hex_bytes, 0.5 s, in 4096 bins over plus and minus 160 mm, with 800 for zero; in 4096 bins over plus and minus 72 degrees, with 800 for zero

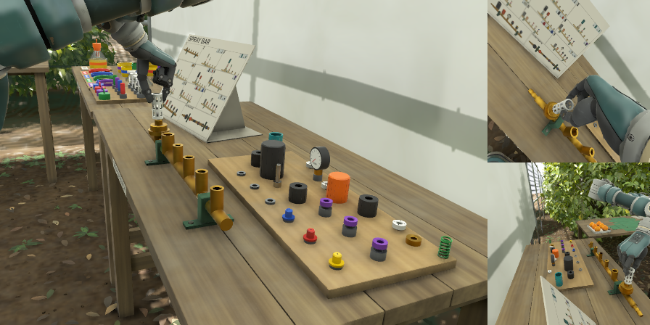R -202 214 1029, 1 100 0, 74 -1 67, 10, tips 15 30 124, 16 66 125, 6 45 63, -10 43 56, -22 42 51. Base. Camera 369, 1 34 94, 100 -4 0

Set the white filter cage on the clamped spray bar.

80180388A7FA7FE800FFF800800800800800800800800800800800800800800800800800800
